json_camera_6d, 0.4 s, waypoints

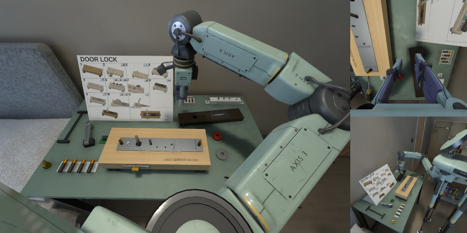R 26 -67 545, -1 67 74, 3 -74 67, 30. Base. Head 22 48. Camera 537, 0 -67 -74
{"arm": {"position": [0.026, -0.067, 0.545], "rotation": [-1.000, -0.026, 0.013, 0.028, -0.741, 0.671], "gripper": 0.030}, "base": [0.000, 0.000, 0.000], "head": [0.383, 0.839]}

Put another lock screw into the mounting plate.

{"arm": {"position": [0.140, -0.113, 0.624], "rotation": [-1.000, -0.023, 0.016, 0.028, -0.746, 0.666], "gripper": 0.030}, "base": [0.000, 0.000, 0.000], "head": [0.380, 0.838]}
